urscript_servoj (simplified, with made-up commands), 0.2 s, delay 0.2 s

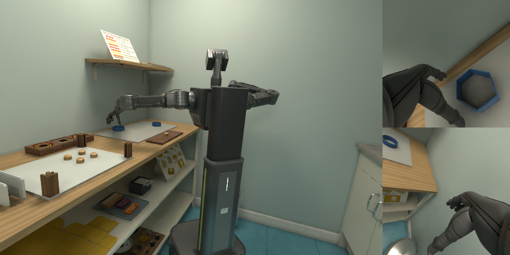R joints 141 84 -119 138 79 -78 54, 406 -287 226, 0 0 -100, 100 0 0, 81, tips 13 -10 103, 18 89 104, 3 90 105, -11 90 102, -24 88 86. L joints 74 67 -78 74 51 -67 66, 578 544 67, 1 0 -100, -64 -77 -1, 81, tips 12 11 103, 19 -87 105, 5 -89 105, -9 -34 55, -18 -33 50. Torso joints 725. Base. Camera -1023 626 406, 89 -40 -22, -40 -92 6
right: servoj([2.4553, 1.4705, -2.0819, 2.4002, 1.3823, -1.3694, 0.9431])
right: rq_move(0)
right: set_thumb([0.013, -0.010, 0.103])
right: set_index([0.018, 0.089, 0.104])
right: set_middle([0.003, 0.090, 0.105])
right: set_ring([-0.011, 0.090, 0.102])
right: set_little([-0.024, 0.088, 0.086])
left: servoj([1.2885, 1.1716, -1.3640, 1.2961, 0.8942, -1.1611, 1.1489])
left: rq_move(0)
left: set_thumb([0.012, 0.011, 0.103])
left: set_index([0.019, -0.087, 0.105])
left: set_middle([0.005, -0.089, 0.105])
left: set_ring([-0.009, -0.034, 0.055])
left: set_little([-0.018, -0.033, 0.050])
set_torso([0.725])
set_base([0.000, 0.000, 0.0000])

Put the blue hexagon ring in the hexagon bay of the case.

right: servoj([2.4568, 1.4728, -2.0808, 2.4026, 1.3836, -1.3712, 0.9432])
left: servoj([1.2917, 1.0462, -1.3619, 1.2241, 0.8425, -1.1967, 1.2013])
left: set_index([0.019, -0.089, 0.104])
left: set_middle([0.005, -0.090, 0.105])
left: set_ring([-0.009, -0.033, 0.055])
left: set_little([-0.017, -0.034, 0.050])
